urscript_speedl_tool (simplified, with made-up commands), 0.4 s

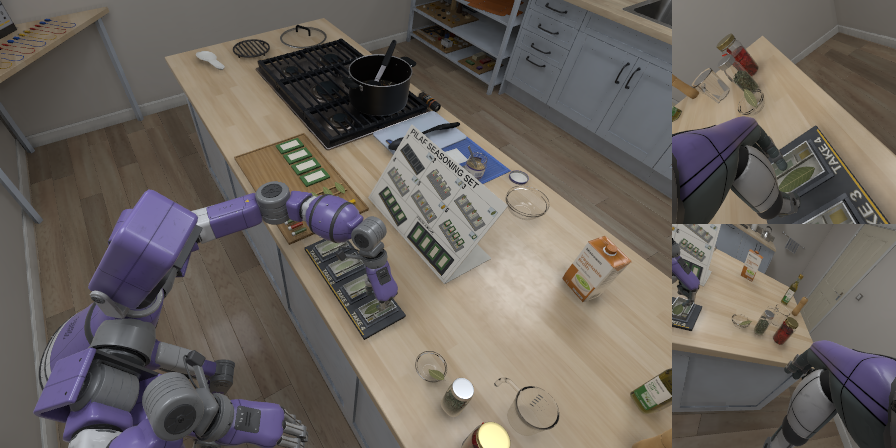R -125 783 194, 0 100 0, 100 0 0, 96, tips 15 -12 123, 21 106 124, 4 106 125, -13 107 122. L 102 988 580, -9 98 17, -51 -19 84, 19, tips 15 -23 124, 15 -71 126, 6 -43 71, -10 -40 64. Base. Camera 1953, 0 75 66, 100 0 0

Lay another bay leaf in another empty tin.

right: speedl(in_tool([0.000, 0.000, 0.000, 0.00, 0.00, 0.00]), a=5)
right: rq_move(0)
right: set_thumb([0.000, 0.000, 0.000])
right: set_index([0.000, 0.000, 0.000])
right: set_middle([0.000, 0.000, 0.000])
right: set_ring([0.000, 0.000, 0.000])
left: speedl(in_tool([-0.033, 0.195, 0.017, 0.07, 0.06, -0.64]), a=5)
left: rq_move(205)
left: set_thumb([0.000, 0.000, 0.000])
left: set_index([0.000, 0.000, 0.000])
left: set_middle([0.000, -0.003, 0.007])
left: set_ring([0.000, 0.000, 0.000])
set_base([0.000, 0.000, 0.000])
